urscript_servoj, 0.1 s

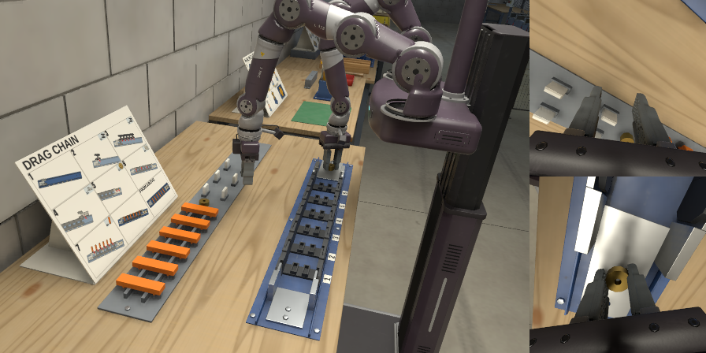R joints -7 34 71 93 0 -18 67, 246 -167 27, 0 0 -100, 87 49 0, 27. L joints -7 70 -8 103 0 14 30, 466 137 81, 0 0 -100, -38 92 0, 42. Torso joints 858. Base. Camera 160 1268 656, 20 -88 -44, -97 -25 7
servoj([-0.1203, 0.5910, 1.2333, 1.6258, 0.0073, -0.3139, 1.1742]) # right
rq_move(181) # right
servoj([-0.1288, 1.2219, -0.1358, 1.8053, -0.0055, 0.2467, 0.5259]) # left
rq_move(142) # left
set_torso([0.858])
set_base([0.000, 0.000, 0.0000])

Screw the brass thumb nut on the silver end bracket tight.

servoj([-0.1206, 0.5888, 1.2366, 1.6292, 0.0120, -0.3247, 1.6762]) # right
rq_move(252) # right
servoj([-0.1290, 1.2215, -0.1356, 1.8061, -0.0058, 0.2459, 0.5264]) # left
set_base([0.000, 0.000, 0.0001])
